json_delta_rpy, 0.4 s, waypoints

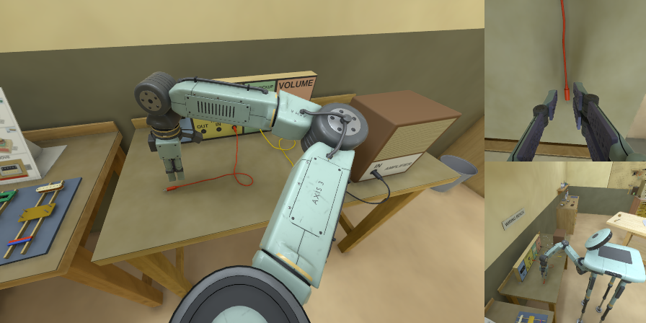R 605 188 80, 2 12 -99, -97 -24 -4, 25. Base. Head -2 45. Camera 238 -3 479, 71 -2 -70, -3 -100 0

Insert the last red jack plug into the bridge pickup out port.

{"arm": {"position": {"x": -6.0, "y": 7.8, "z": -4.4}, "rotation": {"roll": 0.0, "pitch": 2.5, "yaw": 2.4}}, "base": {"forward": 0.1, "left": 0.0, "turn_left": 0.0}, "head": {"pan": 0.1, "tilt": 0.0}}
